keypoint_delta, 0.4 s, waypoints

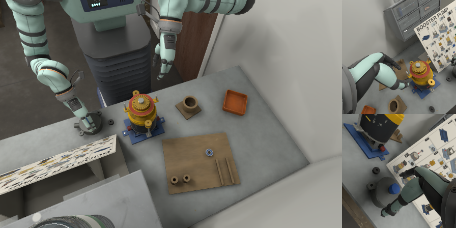R -267 696 318, 0 100 0, 59 0 -81, 81, tips 13 -16 100, 18 91 103, 3 95 102. L -4 467 383, -31 95 -10, -31 0 95, 23, tips 12 -15 105, 13 -64 106, 5 -37 62. Base. Camera 760, 7 89 45, 100 -8 0

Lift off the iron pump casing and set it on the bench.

R500534500499500500500500500t500499500i500504497m500500500 L500500500499500504502500496t500500500i500500500m500500500 B500500500
